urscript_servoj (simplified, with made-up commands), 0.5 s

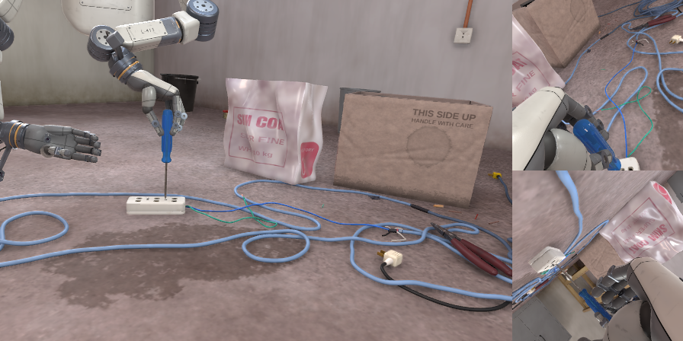R joints 26 20 -79 32 -5 66 -73, 391 -26 122, 74 67 3, -64 72 -28, 50, tips 15 14 124, 21 79 125, 4 79 125, -12 80 122, -27 82 109. L joints 50 17 -86 77 28 -112 167, 433 162 191, 26 14 -95, 17 -98 -9, 10, tips 14 -34 123, 21 -58 126, 3 -61 124, -13 -52 122, -28 -55 109. Torso joints 14. Camera 1246 157 329, -93 25 -26, 24 97 7
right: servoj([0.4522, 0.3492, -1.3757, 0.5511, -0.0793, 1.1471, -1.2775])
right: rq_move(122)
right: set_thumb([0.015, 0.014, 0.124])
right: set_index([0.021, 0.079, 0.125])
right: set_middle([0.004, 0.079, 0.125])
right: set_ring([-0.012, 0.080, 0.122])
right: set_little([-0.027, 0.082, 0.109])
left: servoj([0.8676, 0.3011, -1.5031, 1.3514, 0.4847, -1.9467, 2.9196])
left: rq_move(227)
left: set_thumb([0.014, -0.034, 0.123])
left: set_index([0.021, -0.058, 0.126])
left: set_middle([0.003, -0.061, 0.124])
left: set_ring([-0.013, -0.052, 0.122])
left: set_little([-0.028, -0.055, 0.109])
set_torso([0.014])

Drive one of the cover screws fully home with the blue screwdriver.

right: servoj([0.4525, 0.3445, -1.3757, 0.5415, -0.0793, 1.1519, -1.2782])
right: rq_move(123)
right: set_thumb([0.015, 0.014, 0.125])
right: set_middle([0.004, 0.080, 0.125])
left: servoj([0.8928, 0.4799, -1.6799, 1.6158, 0.3219, -1.7458, 2.7260])
left: rq_move(254)
left: set_thumb([0.016, -0.062, 0.110])
left: set_index([0.020, -0.041, 0.119])
left: set_middle([0.005, -0.045, 0.117])
left: set_little([-0.028, -0.056, 0.109])
